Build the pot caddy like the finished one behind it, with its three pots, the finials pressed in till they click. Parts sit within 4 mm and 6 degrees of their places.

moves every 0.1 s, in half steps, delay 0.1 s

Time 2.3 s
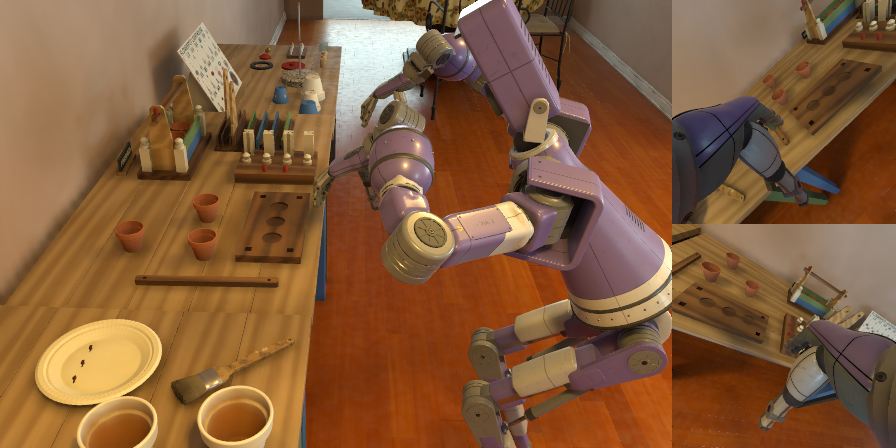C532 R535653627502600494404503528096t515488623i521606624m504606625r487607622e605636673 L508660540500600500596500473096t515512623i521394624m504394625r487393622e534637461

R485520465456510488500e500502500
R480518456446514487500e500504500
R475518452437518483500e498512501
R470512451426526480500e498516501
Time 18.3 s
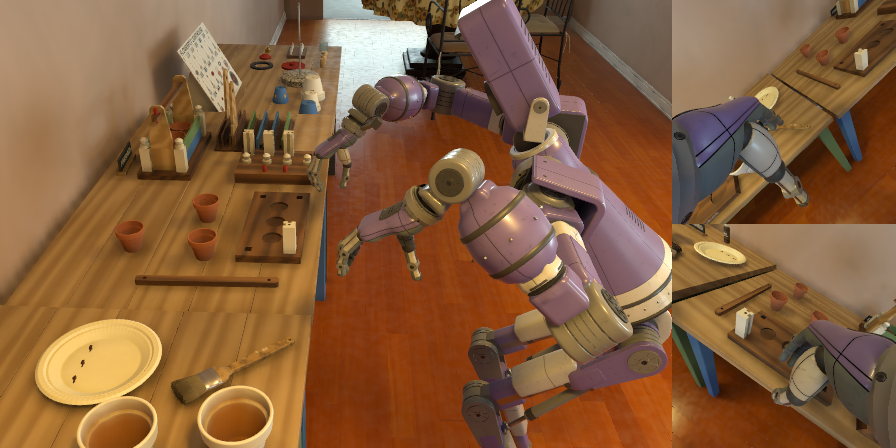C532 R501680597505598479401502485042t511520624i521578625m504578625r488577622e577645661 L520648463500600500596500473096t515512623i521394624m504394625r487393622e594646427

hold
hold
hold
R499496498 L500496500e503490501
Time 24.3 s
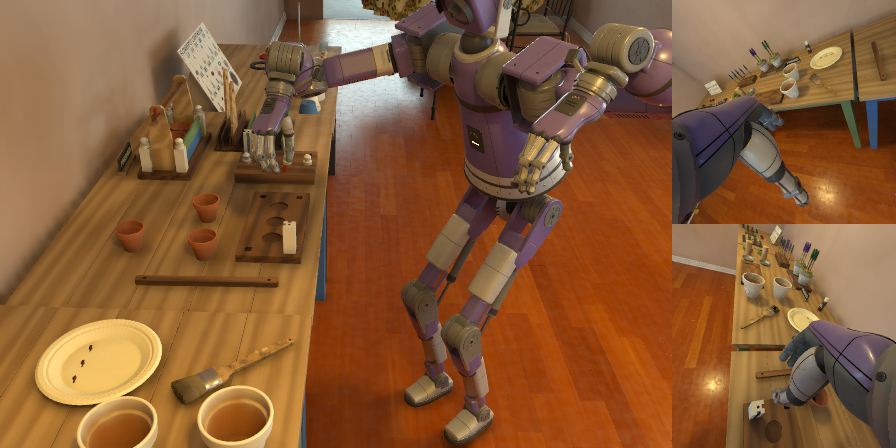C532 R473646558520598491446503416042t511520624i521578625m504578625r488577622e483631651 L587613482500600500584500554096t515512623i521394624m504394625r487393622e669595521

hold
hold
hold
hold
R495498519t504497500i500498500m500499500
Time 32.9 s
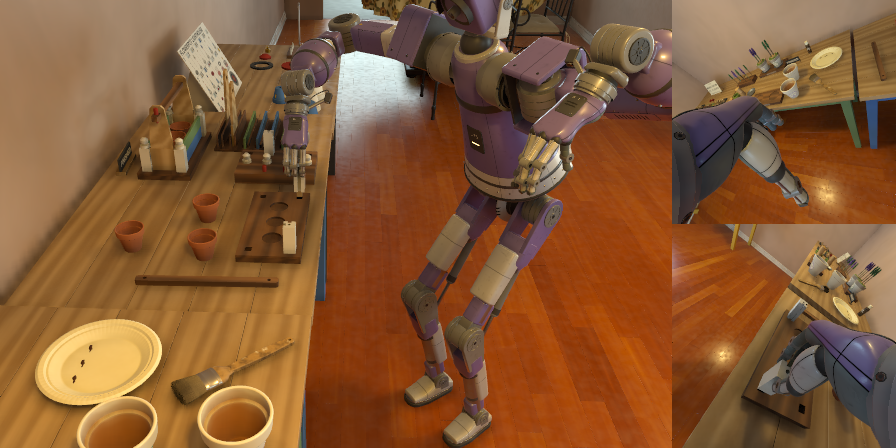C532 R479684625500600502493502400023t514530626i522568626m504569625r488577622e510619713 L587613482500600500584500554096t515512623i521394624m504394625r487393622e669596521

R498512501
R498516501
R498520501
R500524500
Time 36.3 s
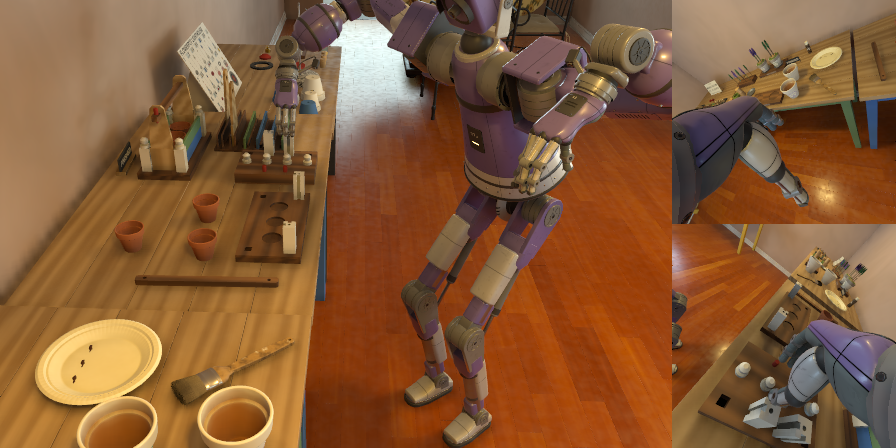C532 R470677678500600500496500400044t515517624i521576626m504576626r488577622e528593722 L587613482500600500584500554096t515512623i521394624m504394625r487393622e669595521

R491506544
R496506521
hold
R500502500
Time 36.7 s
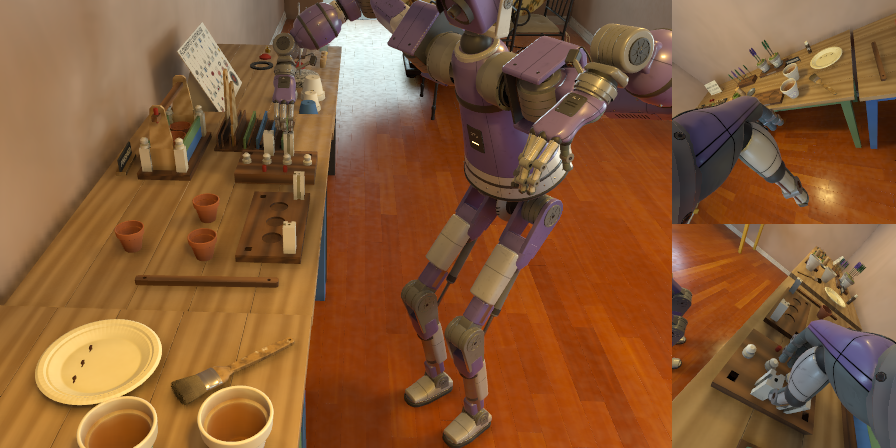C532 R468678686500600500496500400044t515517624i521576626m504576626r488577622e528595722 L587613482500600500584500554096t515512623i521394624m504394625r487393622e669595521

hold
R500504500
R500520500
R500538500
R499544498
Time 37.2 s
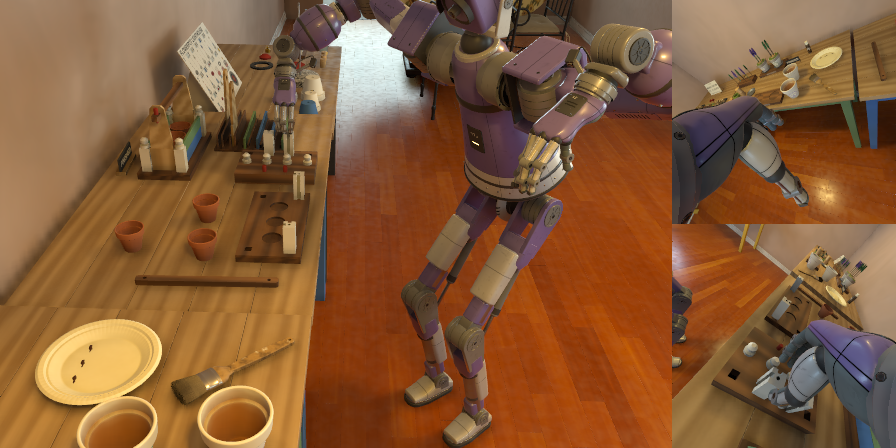C532 R468681686500600500496500400044t515517624i521576626m504576626r488577622e528595722 L587613482500600500584500554096t515512623i521394624m504394625r487393622e669595521

R499538498
R500522500
hold
hold
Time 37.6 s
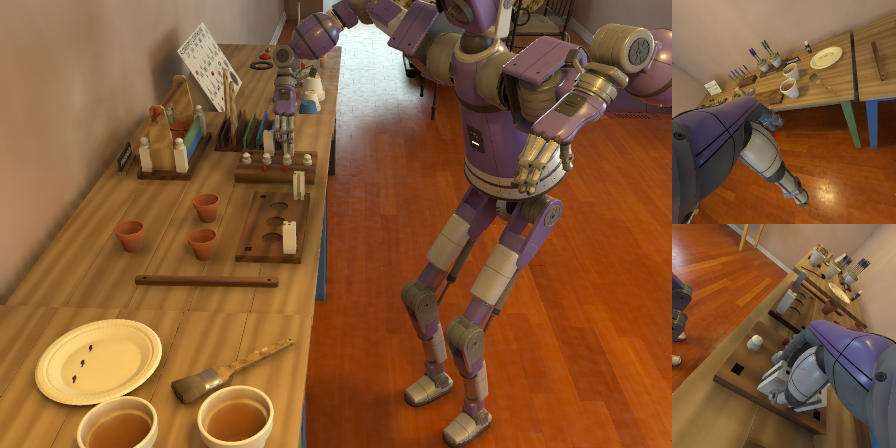C532 R468687686500600500496500400044t515517624i521576626m504576626r488577622e525599722 L587613482500600500584500554096t515512623i521394624m504394625r487393622e669595521

R500500500
Rt501508500i500493500m500494500
Rt500510501i502496501m499496501
Rt501512500i501492499m500492498
Rt501512500i501491499m500492498
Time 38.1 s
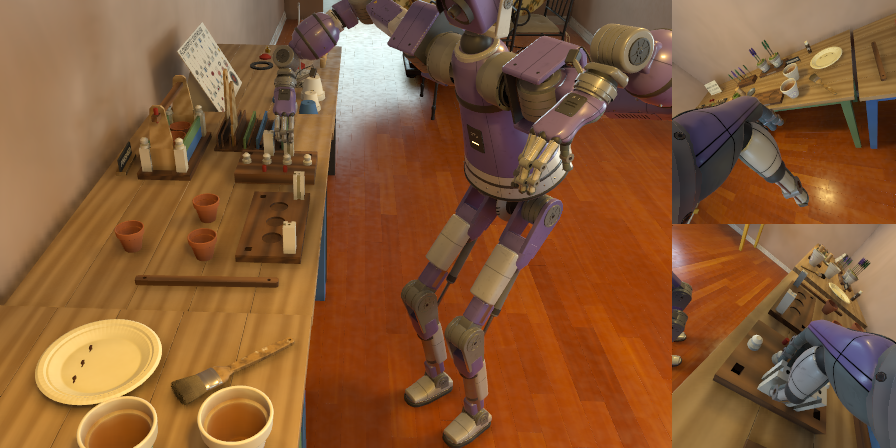C532 R468687686500600500496500400032t516524625i522572626m503572626r488577622e525599722 L587613482500600500584500554096t515512623i521394624m504394625r487393622e669595521

Rt502514498i500491498m501492497
Rt502515497i500492498m500493498
Rt501517496i499491498m500492498
Rt500518496
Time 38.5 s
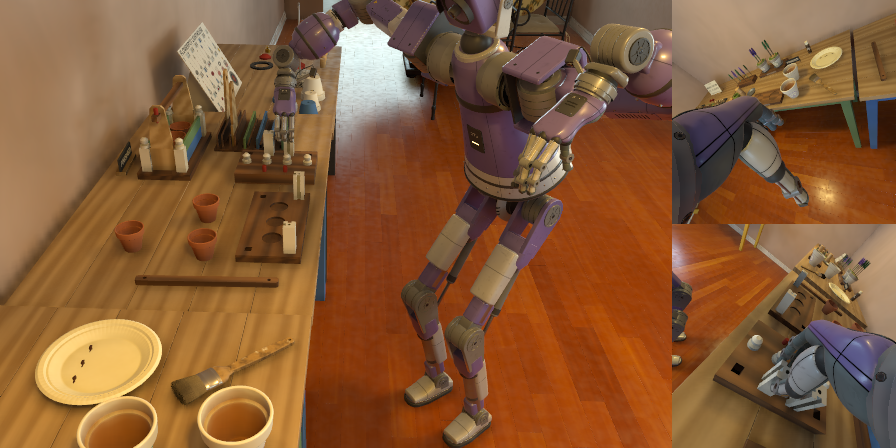C532 R468687686500600500496500400023t516529626i523568625m503567624r488577622e525599722 L587613482500600500584500554096t515512623i521394624m504394625r487393622e669595521

Rt499518496
hold
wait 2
R500486500
R500470500
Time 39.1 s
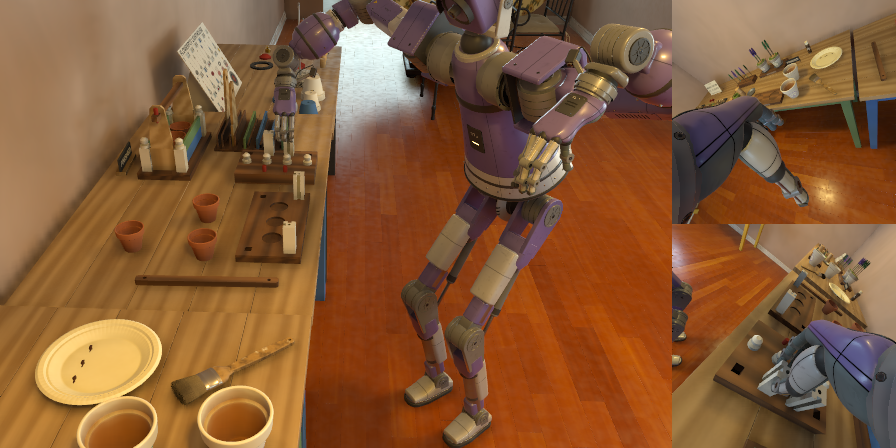C532 R468687686500600500496500400023t516530626i522568626m503568625r488577622e525599722 L587613482500600500584500554096t515512623i521394624m504394625r487393622e669595521

R500464500
R499470498
R500482500
hold
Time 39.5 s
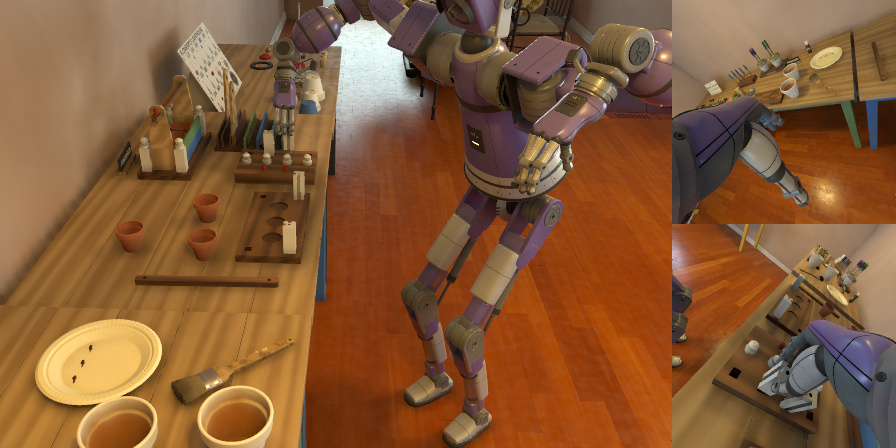C532 R468681686500600500496500400023t515530626i522568626m503568625r488577622e527596722 L587613482500600500584500554096t515512623i521394624m504394625r487393622e669595521

hold
hold
R498484492
R495468482
R491456459
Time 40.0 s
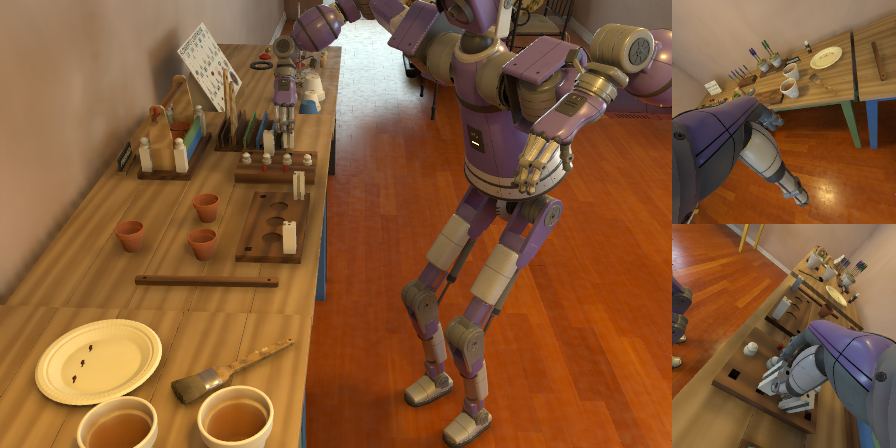C532 R468679686500600500496500400023t515530626i522568626m503568625r488577622e528595722 L587613482500600500584500554096t515512623i521394624m504394625r487393622e669595521

R484458435503500501500
R477470414
R475486404
R475504399500498500500
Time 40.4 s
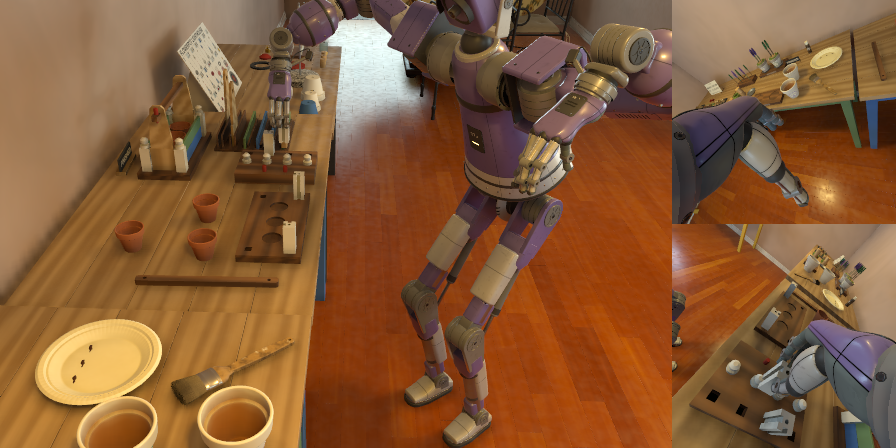C532 R465671674500600501496501400023t515530626i522568626m503568625r488577622e526595721 L587613482500600500584500554096t515512623i521394624m504394625r487393622e669595521

R476518396
R477526398
R478528395501500502500
R477528398
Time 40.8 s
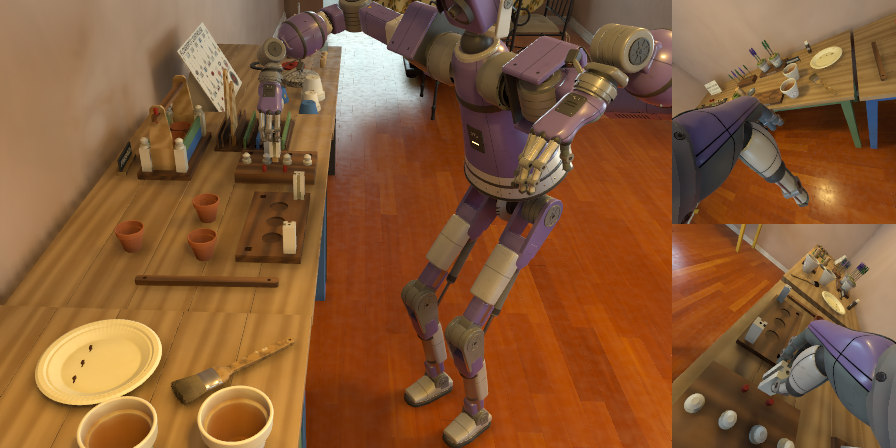C532 R460674653500600502497502400023t515530626i522568626m503568625r488577622e515606717 L587613482500600500584500554096t515512623i521394624m504394625r487393622e669595521

R478528400
R480528412500500500500
R484526427
R490524450
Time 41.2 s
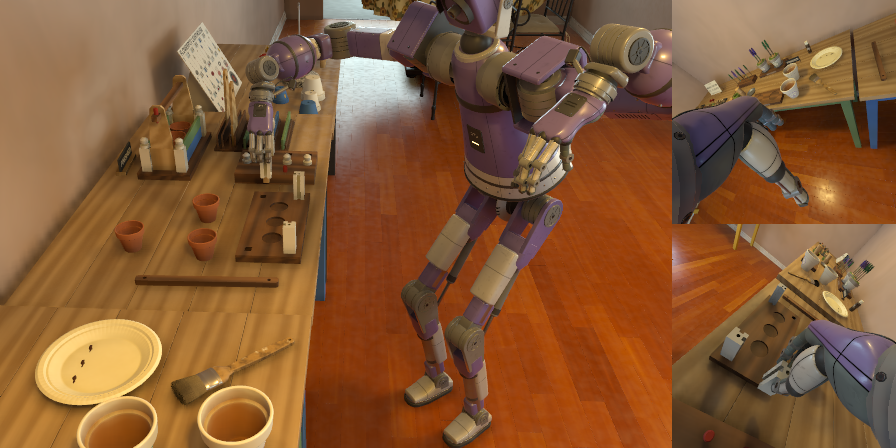C532 R455680633500600503497503400023t515530626i522568626m503568625r488577622e505624708 L587613482500600500584500554096t515512623i521394624m504394625r487393622e669595521

R495520475501500502500
R499514489
hold
hold
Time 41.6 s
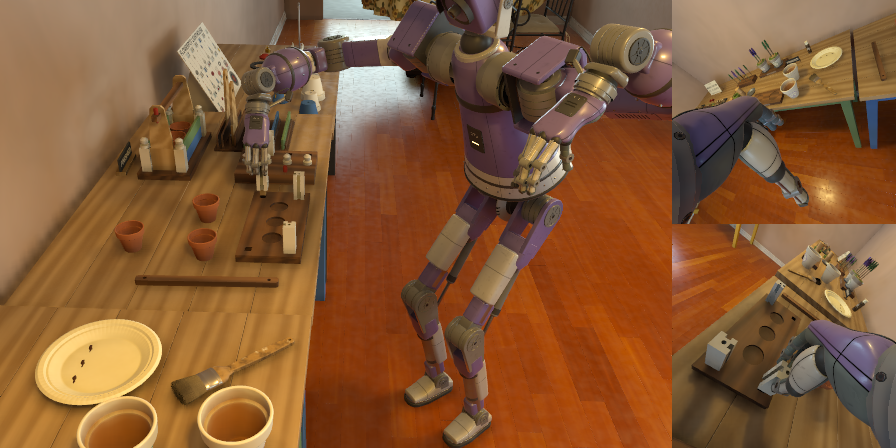C532 R454684626500600503497503400023t515530626i522568626m503568625r488577622e502630702 L587613482500600500584500554096t515512623i521394624m504394625r487393622e669595521

hold
R499504503
R499510503
R498516501
R500520500502500499500
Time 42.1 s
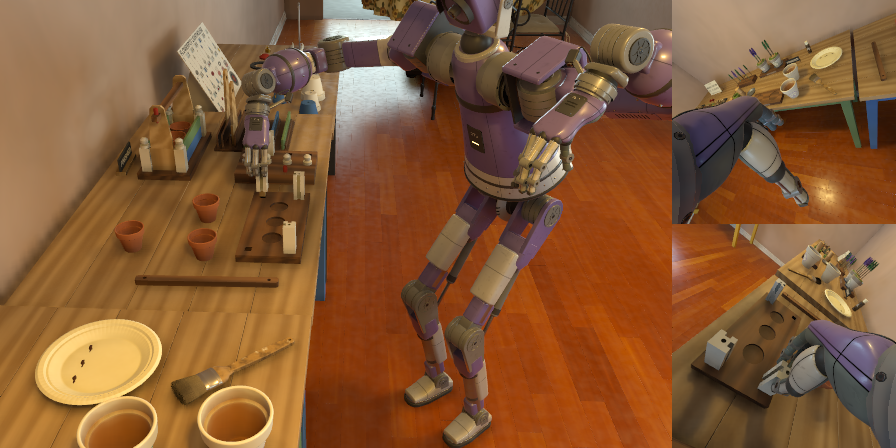C532 R454685626499600503497503400023t515530626i522568626m503568625r488577622e502631702 L587613482500600500584500554096t515512623i521394624m504394625r487393622e669595521

R500524500
R500524500
R500516500
hold
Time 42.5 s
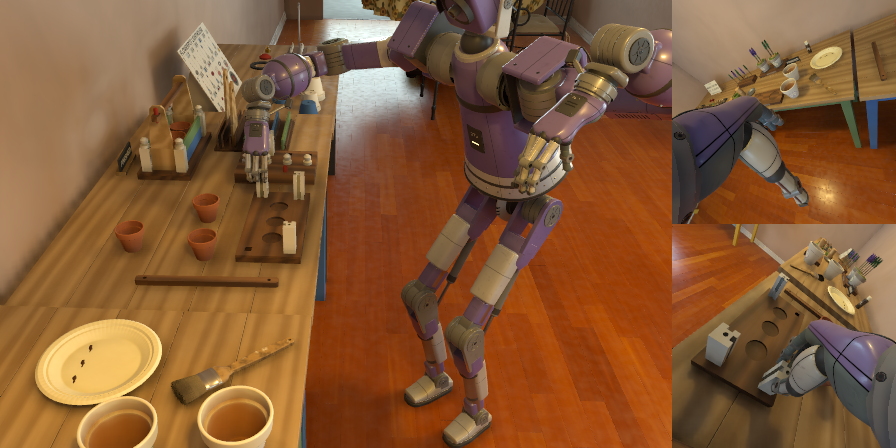C532 R454689626500600504497504400023t515530626i522568626m503568625r488577622e502633701 L587613482500600500584500554096t515512623i521394624m504394625r487393622e669595521

hold
Rt498498499i500506500m500506500
Rt497490500i500505500m500505500
Rt498489500m500504499
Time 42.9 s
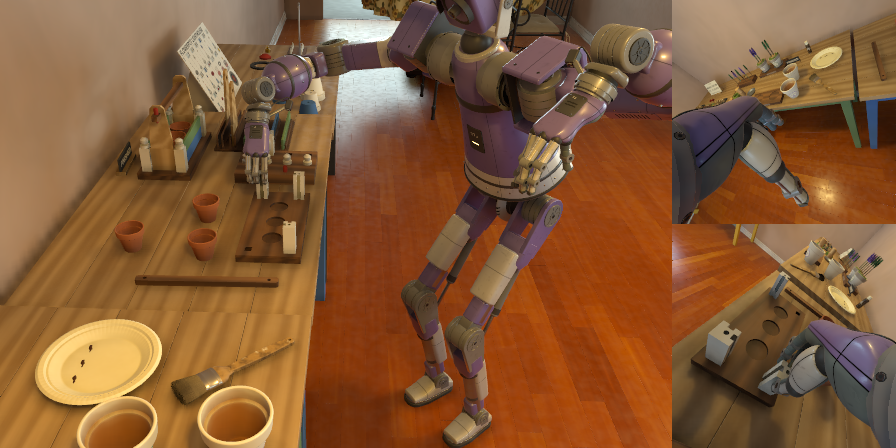C532 R454690626500600504497504400026t515529626i522570626m503570625r488577622e502633701 L587613482500600500584500554096t515512623i521394624m504394625r487393622e669595521

Rt499488500i500505500m500505500
R500500500t498491498
Rt498497499i499503500m501504501
Rt499501499
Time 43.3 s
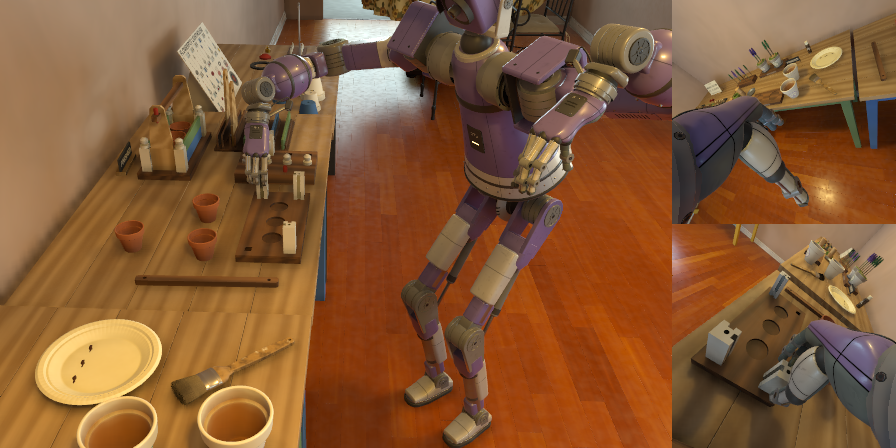C532 R454690626500600504497504400045t512516625i522576626m503576625r488577622e502633701 L587613482500600500584500554096t515512623i521394624m504394625r487393622e669595521

Rt500503499
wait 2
R500482500t503499501
R499462503t503499501
R500456512
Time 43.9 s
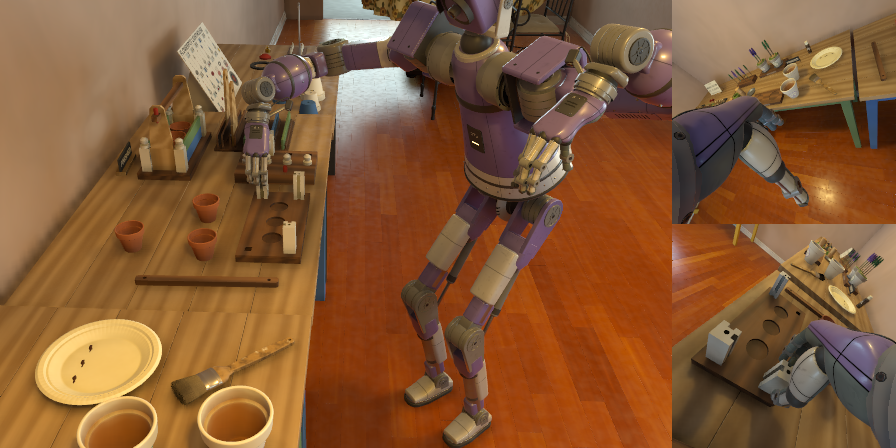C532 R454689626500600504497504400043t512518624i521576626m504577625r488577622e502633701 L587613482500600500584500554096t515512623i521394624m504394625r487393622e669595521

R500464525t501500500
R496470553
R493474580497500499500
R491478602
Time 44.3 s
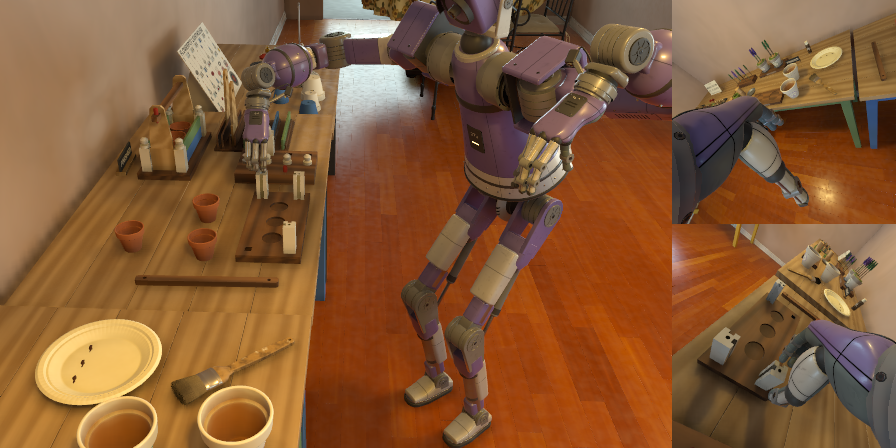C532 R454681632500600504497504400044t515518625i521576626m504577625r488577622e504627705 L587613481500600500584500554096t515512623i521394624m504394625r487393622e669595521

R490482612497502499500
R493490614
R497494617497500499500
R503496615
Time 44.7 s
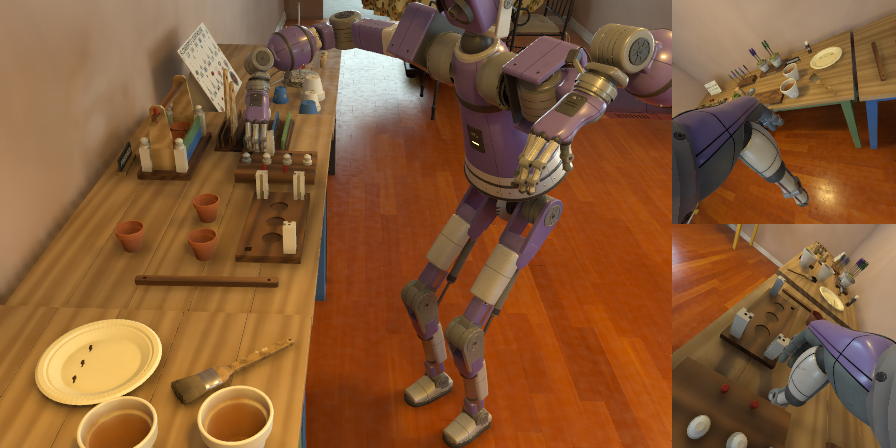C532 R452678653500600502496502400044t515518625i521576626m504577625r488577622e511614714 L587613482500600500584500554096t515512623i521394624m504394625r487393622e669595521

R505498614
R506498604500500500500
R506502591
R505504570500500500500
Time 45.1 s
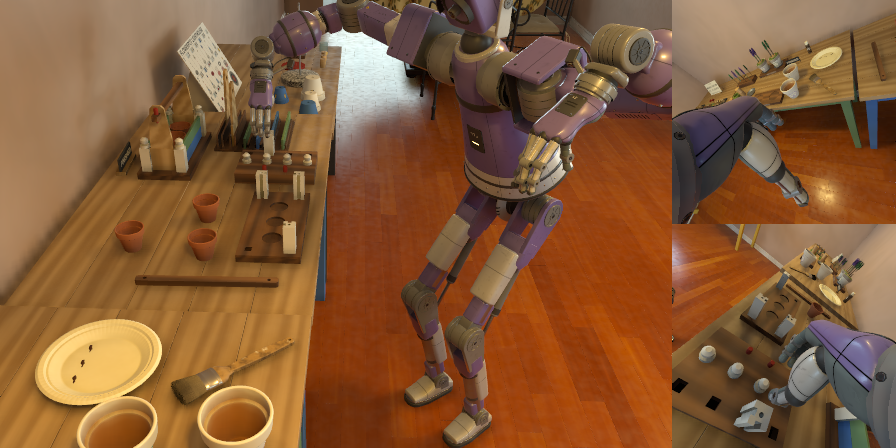C532 R453677676500600500496500400044t515518625i521576626m504577625r488577622e516603717 L587613482500600500584500554096t515512623i521394624m504394625r487393622e669595521

R502508545
R502508520
R501504506
hold
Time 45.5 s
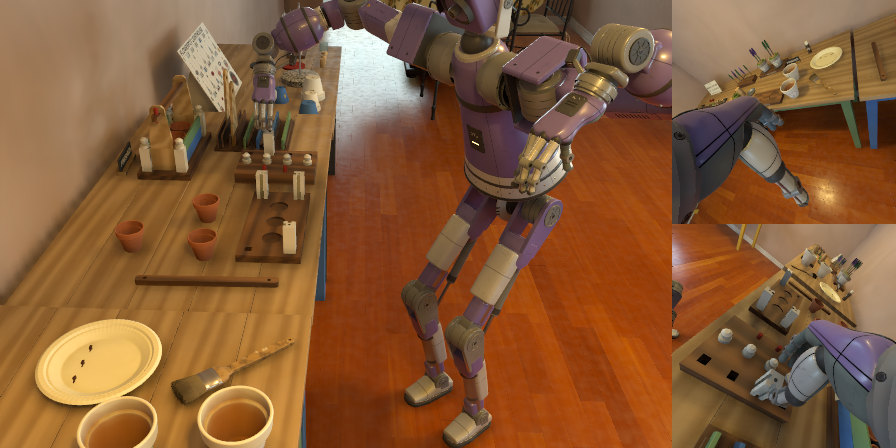C532 R453678687500600500496500400044t515518625i521576626m504577625r488577622e517602718 L587613482500600500584500554096t515512623i521394624m504394625r487393622e669595521

hold
R499520498
R499540498
R499548498499502498500
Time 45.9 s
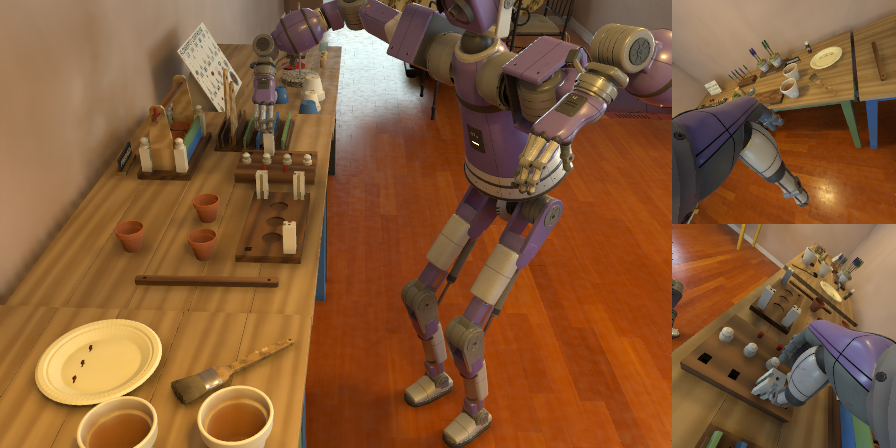C532 R453681687500600500496500400044t515518625i521576626m504577625r488577622e517602718 L587613482500600500584500554096t515512623i521394624m504394625r487393622e669595521

R498538501
R500524500
R500508500
hold
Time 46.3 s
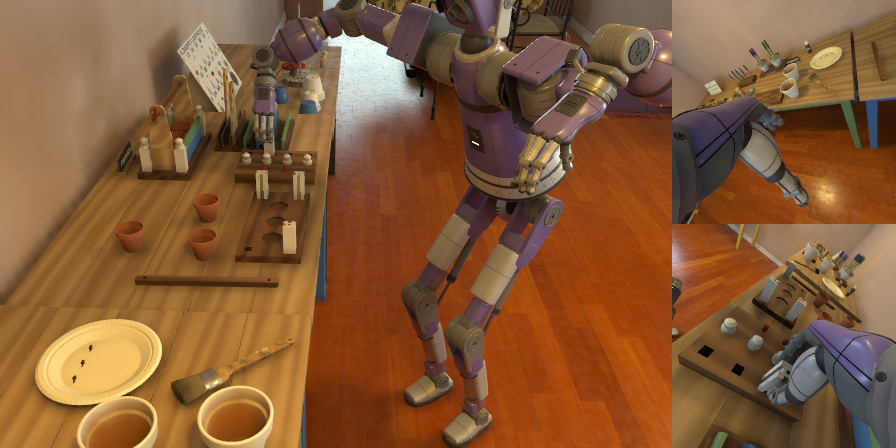C532 R453687687501600500496500400044t515518625i521576626m504577625r488577622e515607717 L587613482500600500584500554096t515512623i521394624m504394625r487393622e669595521

hold
Rt501512500i500496500m500496501
Rt501513500i501492499m500493499
Rt501513500m500492499
Rt502513499i501493499m500492498
Rt502515498i500494500m500493499
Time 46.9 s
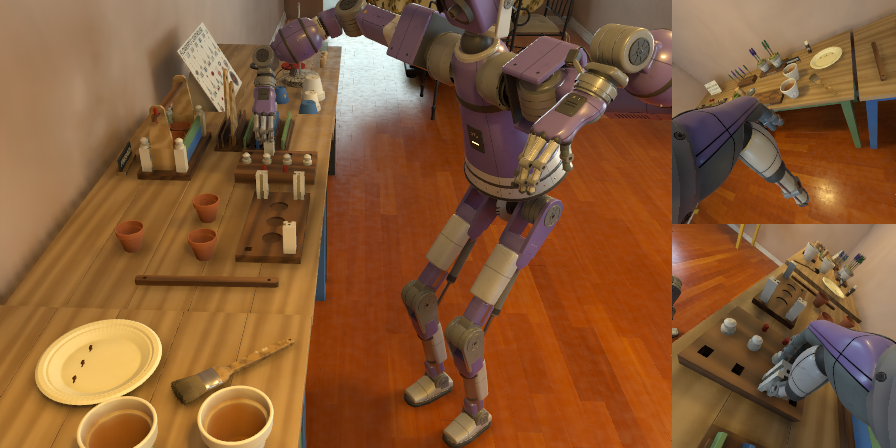C532 R453687687501600500496500400026t516529625i522570625m504571625r488577622e515607717 L587613482500600500584500554096t515512623i521394624m504394625r487393622e669595521

Rt501517496m500492498
Rt500517496m499491497
Rt499518495i500492498
hold
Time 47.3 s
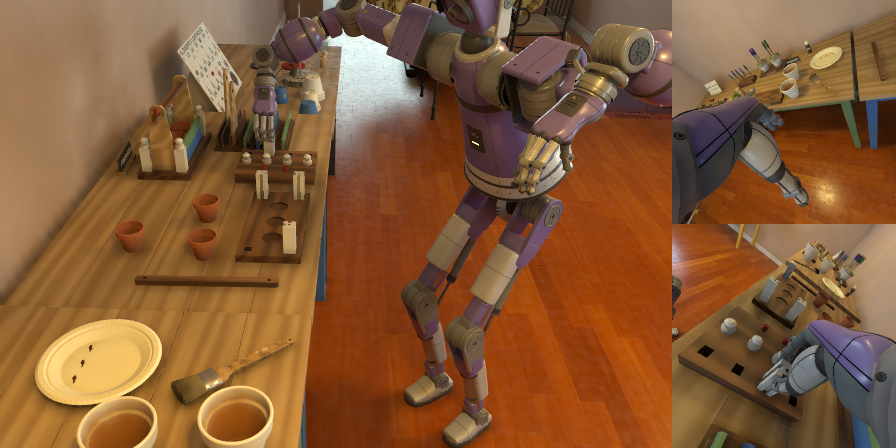C532 R453687687501600500496500400022t516532625i523570626m503568625r488577622e515607717 L587613482500600500584500554096t515512623i521394624m504394625r487393622e669595521

Rt499518495m501493497
hold
hold
R500484500
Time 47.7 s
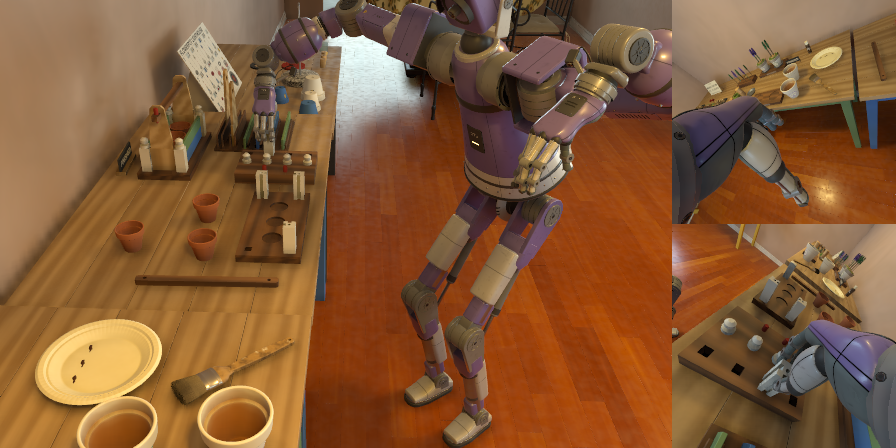C532 R453687687501600500496500400021t514533626i523569626m503568625r488577622e515607717 L587613482500600500584500554096t515512623i521394624m504394625r487393622e669595521

R500470500
R500464500
R500470500
R500482500
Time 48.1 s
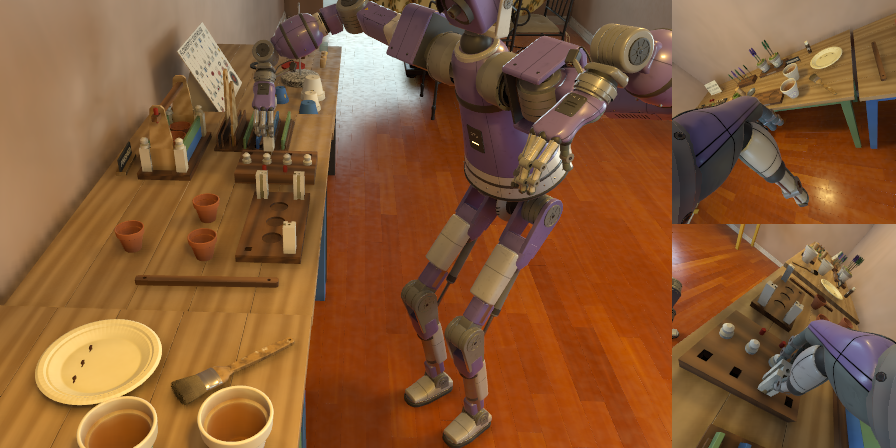C532 R453682687500600500496500400021t513533626i523569626m503569625r488577622e516604717 L587613482500600500584500554096t515512623i521394624m504394625r487393622e669595521

hold
hold
hold
R499482489
R496466477
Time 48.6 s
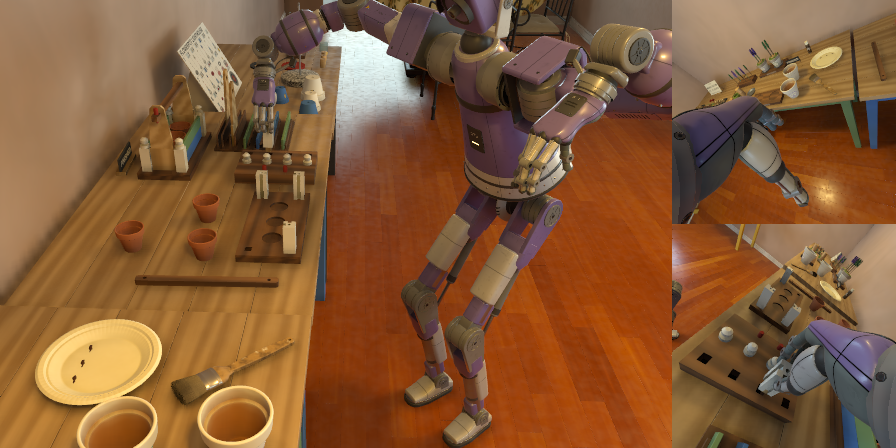C532 R453680687501600500496500400021t513533626i523569626m503569625r488577622e517603718 L587613482500600500584500554096t515512623i521394624m504394625r487393622e669595521

R493452451
R490452425500498500500
R489454403
R488460394499498498500
